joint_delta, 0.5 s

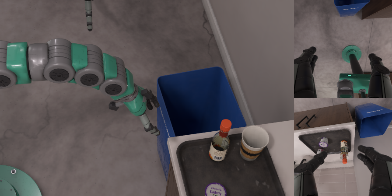R joints -3 8 2 16 -4 20 -89, 755 -217 1146, 50 0 -87, -1 100 0, 76, tips 0 -49 146, 12 45 147, -12 45 147. L joints 2 6 2 17 -5 31 86, 572 265 1123, 0 0 -100, 0 -100 0, 126, tips 0 75 145, 12 -74 147, -12 -74 147. Camera 626 -1018 2362, 8 58 -81, 100 -9 3

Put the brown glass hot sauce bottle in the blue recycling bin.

R496535499492496424507501t500501500i500502500m500502500
